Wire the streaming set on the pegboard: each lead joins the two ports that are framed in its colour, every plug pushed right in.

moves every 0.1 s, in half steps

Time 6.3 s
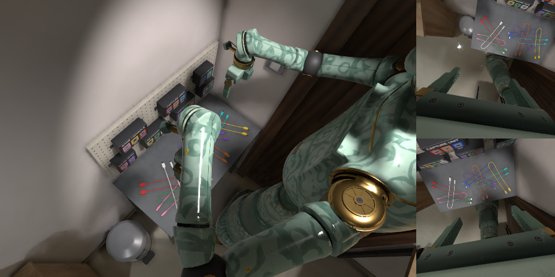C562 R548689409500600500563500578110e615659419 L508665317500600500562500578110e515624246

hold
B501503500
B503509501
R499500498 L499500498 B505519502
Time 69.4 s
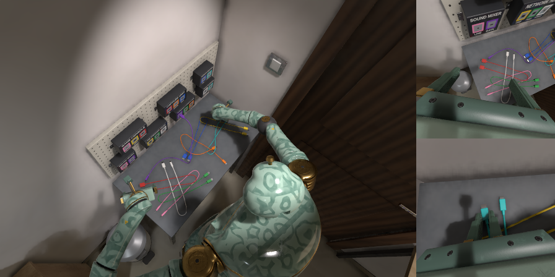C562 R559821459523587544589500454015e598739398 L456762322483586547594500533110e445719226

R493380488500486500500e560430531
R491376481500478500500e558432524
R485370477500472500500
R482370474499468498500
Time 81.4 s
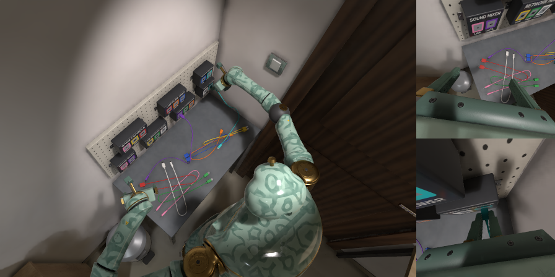C562 R538776475462587531562500578015e605722404 L457761321483586548594500533110e445719226

hold
R490502508
R495500503503500503511
R498500501
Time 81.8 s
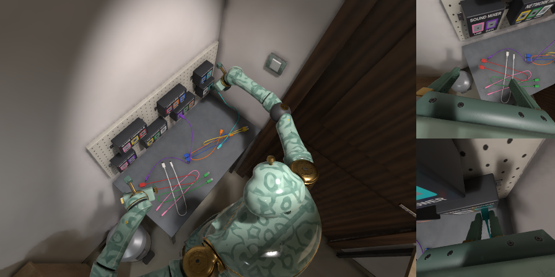C562 R537775475461586532562499578026e606722404 L456762322483586547594500533110e445719226

R496500501501500502500
hold
R503494497
R513478491
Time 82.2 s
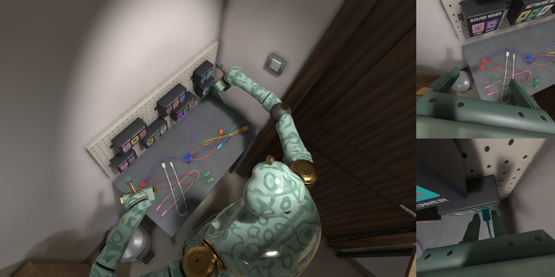C562 R537775475460586532562500578026e607722404 L456762322483586547594500533110e445719226

R526460480
R544456460500494500500
R558464439498486499500
R560480417496466499500e606486485
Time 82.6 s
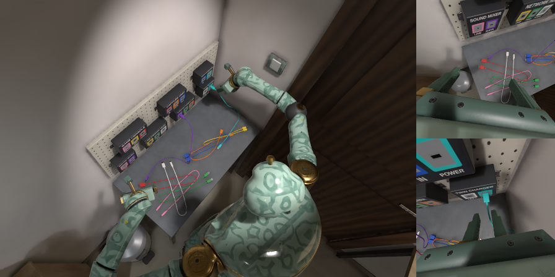C562 R547766465458586529556499583026e623719404 L456762322483586547594500533110e445719226

R554500401498446499500e596490481
R541520397498436499500e579506476
R524536403498432499500e551512481
R512548410498432499500e526516488
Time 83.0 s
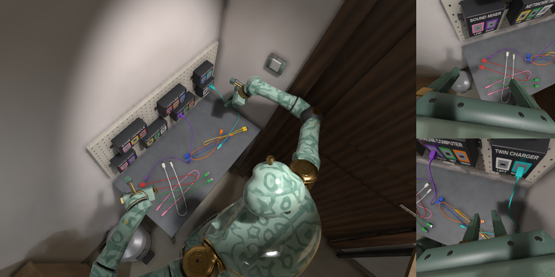C562 R555772444450587506512499599026e640719399 L456762322483586547594500533110e445719226

R506554417498432499500
R503556422500432500500
R501562421500432500500
R498566425498434499500
